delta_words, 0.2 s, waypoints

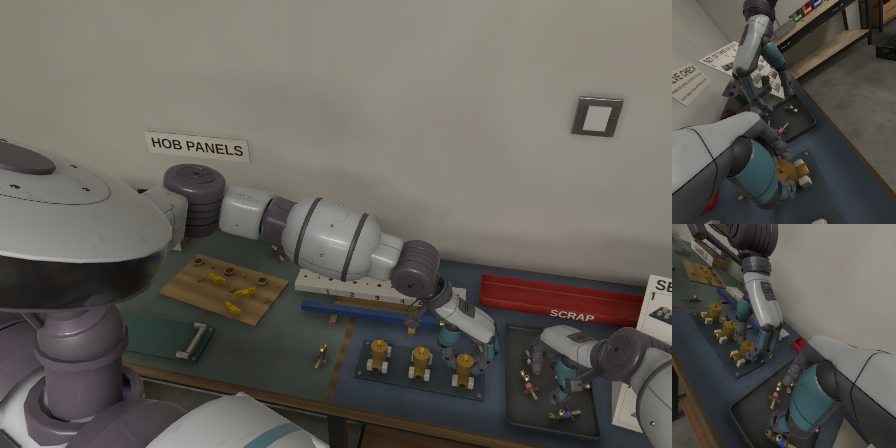R 372 857 655, -8 99 9, -19 -11 98, 28, tips 21 24 153, 22 91 155, 9 54 93. L 237 896 735, -1 100 2, -98 -1 17, 27, tips 22 -35 153, 34 -81 155, 9 -82 154. Base. Camera 954, -2 59 81, 100 3 0

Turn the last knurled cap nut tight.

R right 0 close 1t500501500i500499500m500500500 L left 1 away 2 cw 15 close 15t501486496i499509497m500508497 B500500500
